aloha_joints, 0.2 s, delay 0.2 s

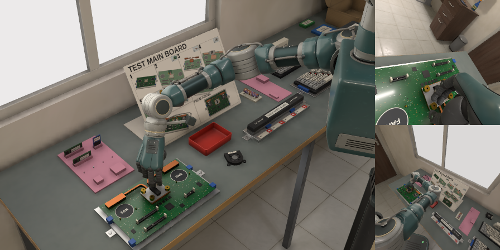R joints 66 16 -81 70 91 -62 -50, 545 90 857, 1 -9 -100, -12 99 -9, 16, tips 15 31 124, 24 62 125, 6 62 125, -10 41 63, -22 40 57. Torso joints 732. Base. Camera 189 948 1802, 23 -75 -63, -96 -29 0
[1.157, 0.273, -1.418, 1.230, 1.594, -1.085, -0.869, 0.17, 0.015, 0.031, 0.124, 0.024, 0.062, 0.125, 0.006, 0.062, 0.125, -0.010, 0.041, 0.063, -0.022, 0.040, 0.057, 0.732, 0.000, 0.000, 0.000]

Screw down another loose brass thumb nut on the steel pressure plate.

[1.179, 0.096, -1.392, 0.908, 1.736, -1.415, -1.573, 0.17, 0.015, 0.031, 0.124, 0.024, 0.063, 0.126, 0.006, 0.063, 0.126, -0.010, 0.040, 0.065, -0.022, 0.040, 0.059, 0.732, 0.000, 0.000, 0.000]
